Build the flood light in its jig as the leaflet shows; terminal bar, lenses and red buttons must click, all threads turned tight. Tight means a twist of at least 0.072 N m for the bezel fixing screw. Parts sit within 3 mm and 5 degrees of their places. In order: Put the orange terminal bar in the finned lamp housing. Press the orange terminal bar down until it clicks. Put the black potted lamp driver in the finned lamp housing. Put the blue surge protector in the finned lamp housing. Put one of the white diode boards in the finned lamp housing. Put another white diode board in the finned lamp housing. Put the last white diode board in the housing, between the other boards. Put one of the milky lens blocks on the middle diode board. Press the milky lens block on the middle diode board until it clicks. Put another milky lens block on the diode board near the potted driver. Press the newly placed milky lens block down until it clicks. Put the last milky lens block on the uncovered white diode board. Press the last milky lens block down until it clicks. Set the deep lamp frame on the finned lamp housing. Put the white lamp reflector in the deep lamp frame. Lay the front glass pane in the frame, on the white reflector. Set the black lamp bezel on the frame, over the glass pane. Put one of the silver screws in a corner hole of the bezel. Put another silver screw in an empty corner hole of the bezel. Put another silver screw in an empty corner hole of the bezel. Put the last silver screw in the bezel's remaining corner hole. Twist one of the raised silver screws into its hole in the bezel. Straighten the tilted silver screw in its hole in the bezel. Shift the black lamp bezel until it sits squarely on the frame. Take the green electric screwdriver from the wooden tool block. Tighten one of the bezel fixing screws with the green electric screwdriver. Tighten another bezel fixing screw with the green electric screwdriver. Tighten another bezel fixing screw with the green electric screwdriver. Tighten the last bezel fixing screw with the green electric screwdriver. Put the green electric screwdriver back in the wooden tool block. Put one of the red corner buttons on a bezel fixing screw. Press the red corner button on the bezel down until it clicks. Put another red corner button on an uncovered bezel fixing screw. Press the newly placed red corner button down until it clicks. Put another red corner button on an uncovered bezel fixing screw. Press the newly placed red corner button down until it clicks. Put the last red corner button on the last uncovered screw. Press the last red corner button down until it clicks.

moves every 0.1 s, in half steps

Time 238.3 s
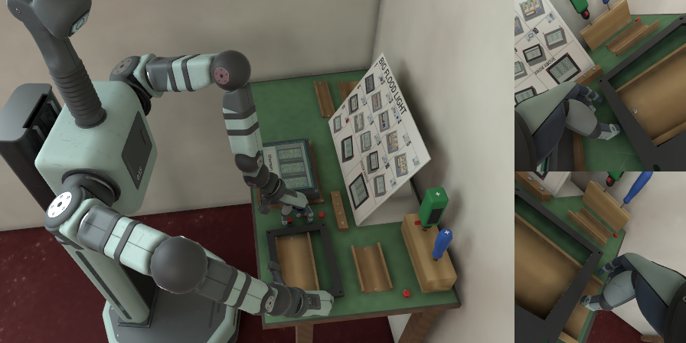C550 R514767365497598521600501507032t512508605i512570605m505536563r491534556e455660339 L509768425505596472401500484034t513492604i513429605m505463563r492466556e472659459

R499500501
hold
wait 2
R497498508t500504500i500496500 L499500499t500496500i500503500
R496498514t500505500i500495500 L499498493t500494500i500505500
R498498515t500505500i500495500 L498498489e504510502
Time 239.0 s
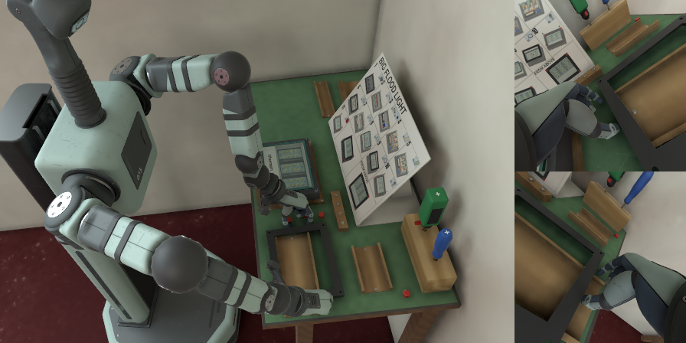C550 R514767366497598521600501506028t513511605i512567605m505536563r491534556e455660339 L509768425505596472401500484030t513490604i513431605m505463563r492466556e472659459

R498498513t500501500i500499500m500500499r500500499 L501498489t500499500i500502500e507512507
R497500511t500501500i500499500 L501500492t500499500i500501500m500500499r500500499e508516509
R496500514i500499500 L499500493i500501500e505512506
Rt503501500m500500499r500500499 L498500491e504510504
R497498511t504501500i501498500 L498500491t503499500m500500499r500500499
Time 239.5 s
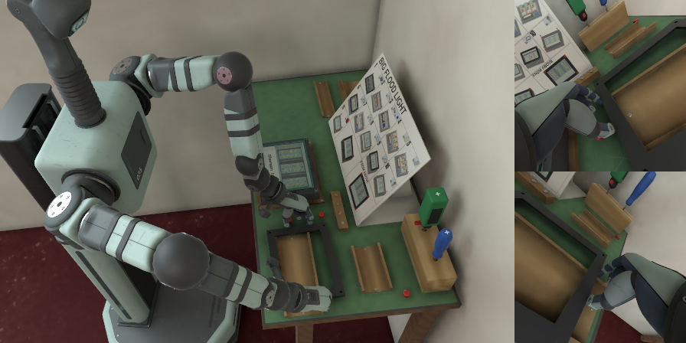C550 R514767368497598521600501507025t508513604i512566605m505537562r491534555e456660340 L509768423505596473401500484026t510487604i512434605m505463562r492466555e473661461

hold
Li501502500
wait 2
R498496510 L498496494
R498492513 L499490496
R497478521 L497478503
